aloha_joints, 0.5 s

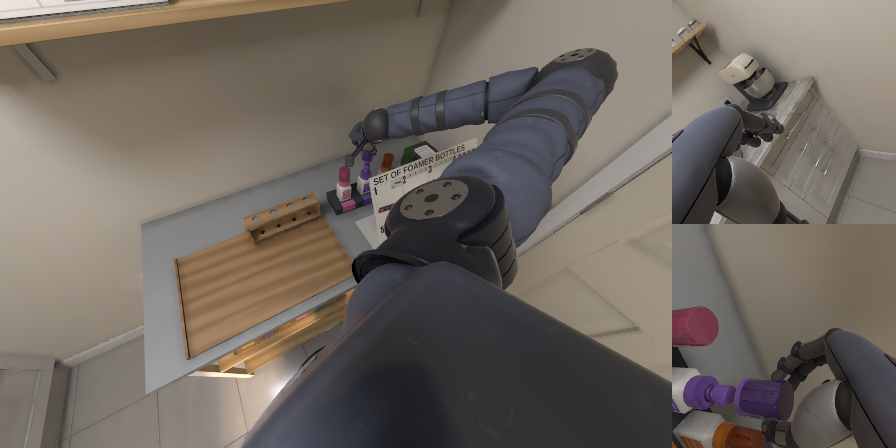R joints 52 104 -78 115 31 -53 46, 377 -630 238, -13 -54 -83, 97 -24 0, 31, tips 14 22 124, 24 69 126, 6 68 125, -10 43 56, -22 41 51. L joints 47 110 -46 141 44 -56 78, 429 419 391, 32 11 -94, -88 -32 -34, 96, tips 15 12 123, 21 -106 124, 4 -106 125, -13 -107 122, -28 -104 102. Torso joints 855. Base. Head -54 55. Camera 92 -59 705, 34 -46 -82, -81 -59 0
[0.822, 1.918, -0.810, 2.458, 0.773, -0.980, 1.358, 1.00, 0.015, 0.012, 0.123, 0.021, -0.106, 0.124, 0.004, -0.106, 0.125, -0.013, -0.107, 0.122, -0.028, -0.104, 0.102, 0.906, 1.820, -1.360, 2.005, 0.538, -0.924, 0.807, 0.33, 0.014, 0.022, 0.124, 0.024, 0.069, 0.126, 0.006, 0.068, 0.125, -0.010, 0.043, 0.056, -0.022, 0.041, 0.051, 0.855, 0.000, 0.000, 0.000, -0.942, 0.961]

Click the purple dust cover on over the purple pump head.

[0.821, 1.916, -0.808, 2.459, 0.773, -0.982, 1.358, 1.00, 0.015, 0.012, 0.123, 0.021, -0.106, 0.124, 0.004, -0.106, 0.125, -0.013, -0.107, 0.122, -0.028, -0.104, 0.102, 0.883, 1.776, -1.407, 1.956, 0.469, -0.924, 0.892, 0.17, 0.016, 0.039, 0.120, 0.022, 0.059, 0.123, 0.006, 0.060, 0.123, -0.010, 0.043, 0.056, -0.021, 0.041, 0.051, 0.855, 0.000, 0.000, 0.000, -0.941, 0.961]
